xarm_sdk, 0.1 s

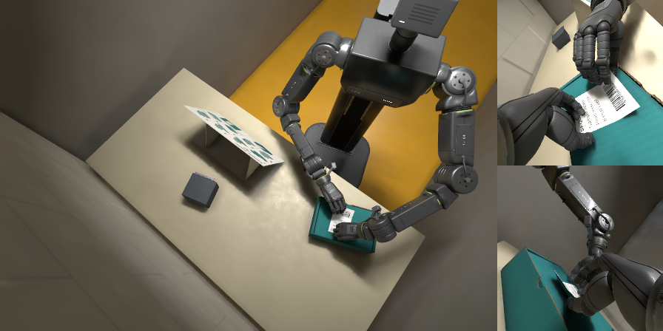R 500 42 107, 43 53 -73, 47 56 68, 24, tips 13 18 104, 17 54 105, 4 54 106, -10 55 102, -23 57 92. L 575 90 95, -4 15 -99, -26 95 15, 30, tips 12 -17 104, 18 -59 105, 4 -60 105, -10 -62 103, -23 -63 92. Base. Camera 835 -142 1264, -30 -18 -94, -38 92 -6
right.set_servo_cartesian([499.9, 41.9, 107.1, 137.1, -0.3, 140.2])
right.set_gripper_position(248)
right.move_thumb(12.7, 18.2, 104.3)
right.move_index(17.5, 54.2, 105.0)
right.move_middle(3.6, 54.4, 105.6)
right.move_ring(-10.5, 54.6, 102.2)
right.move_little(-23.2, 56.6, 92.1)
left.set_servo_cartesian([574.8, 90.3, 94.5, 171.3, 0.2, -165.0])
left.set_gripper_position(316)
left.move_thumb(12.3, -17.3, 104.2)
left.move_index(18.0, -59.4, 104.9)
left.move_middle(3.8, -60.3, 104.7)
left.move_ring(-10.4, -61.9, 102.5)
left.move_little(-22.9, -62.6, 92.2)
base.move(0.0, 0.0, 0.0)

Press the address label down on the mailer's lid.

right.set_servo_cartesian([479.9, 10.0, 111.8, 147.1, -1.2, 135.3])
right.move_thumb(13.5, 19.6, 104.2)
right.move_index(17.9, 54.2, 105.4)
right.move_middle(3.6, 54.7, 105.3)
right.move_ring(-10.5, 54.6, 102.4)
right.move_little(-23.3, 57.0, 92.1)
left.set_servo_cartesian([573.6, 92.6, 83.0, 170.0, 0.2, -164.8])
left.set_gripper_position(417)
left.move_thumb(12.4, -16.6, 104.2)
left.move_index(17.2, -71.2, 106.8)
left.move_middle(2.8, -68.1, 107.6)
left.move_little(-22.8, -62.8, 92.2)
base.move(-0.1, -0.1, 0.0)
